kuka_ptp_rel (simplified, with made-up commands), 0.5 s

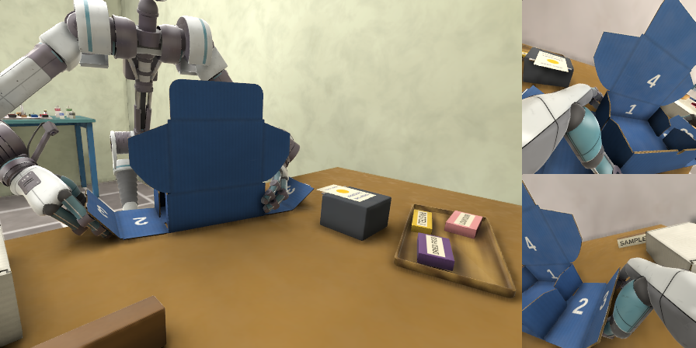R joints 41 47 -25 96 74 -41 27, 733 -247 18, 2 70 -72, 100 -3 0, 41, tips 22 15 153, 22 100 155, 9 54 88. L joints 40 33 -24 97 72 -38 29, 736 98 34, 2 -85 -53, -100 0 -3, 119, tips 21 27 144, 29 -146 142, 6 -144 147. Torso joints 466. Base. Camera 1387 -275 276, -82 52 -24, 53 85 4

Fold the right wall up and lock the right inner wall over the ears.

R: PTP_REL {A1 0.88, A2 0.04, A3 -0.36, A4 1.30, A5 1.46, A6 -0.09, A7 -4.26}
R: GRIP(37.3)
R: SET_thumb({thumb_x 0.4, thumb_y 5.5, thumb_z 0.0})
R: SET_index({index_x 0.6, index_y -4.7, index_z 0.0})
R: SET_middle({middle_x 0.0, middle_y 0.0, middle_z 5.1})
L: PTP_REL {A1 -0.04, A2 0.02, A3 0.02, A4 0.06, A5 0.00, A6 0.01, A7 0.01}
